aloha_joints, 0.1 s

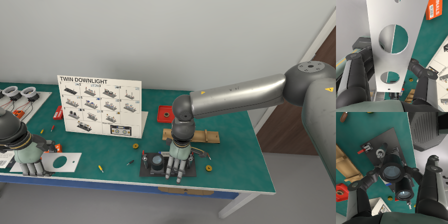R joints 90 17 -113 105 -68 -6 18, 437 -48 887, 0 0 -100, -94 35 0, 51, tips 0 -35 145, 23 85 142, 0 33 146, -23 84 142. L joints 116 81 -128 118 -78 -2 -55, 388 437 962, -1 0 -100, 100 0 -1, 48, tips 0 37 144, 23 -28 146, 0 -28 146, -23 -29 146. Torso joints 804. Base. Head 0 48. Camera 133 2 1529, 67 0 -74, 0 -100 0
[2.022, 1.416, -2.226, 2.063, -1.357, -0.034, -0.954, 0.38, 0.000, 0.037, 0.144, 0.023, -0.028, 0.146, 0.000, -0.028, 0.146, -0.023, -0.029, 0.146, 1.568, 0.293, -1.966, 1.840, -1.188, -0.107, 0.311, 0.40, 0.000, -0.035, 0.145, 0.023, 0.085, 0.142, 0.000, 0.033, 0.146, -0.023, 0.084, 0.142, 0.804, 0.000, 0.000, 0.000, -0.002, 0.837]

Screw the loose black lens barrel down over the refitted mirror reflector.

[2.022, 1.416, -2.225, 2.063, -1.357, -0.034, -0.954, 0.26, 0.000, 0.027, 0.143, 0.023, -0.022, 0.145, 0.000, -0.022, 0.145, -0.023, -0.023, 0.145, 1.570, 0.289, -1.968, 1.837, -1.185, -0.105, 0.284, 0.29, 0.000, -0.023, 0.143, 0.023, 0.089, 0.140, 0.000, 0.016, 0.143, -0.023, 0.083, 0.143, 0.805, 0.000, 0.000, 0.000, -0.003, 0.837]
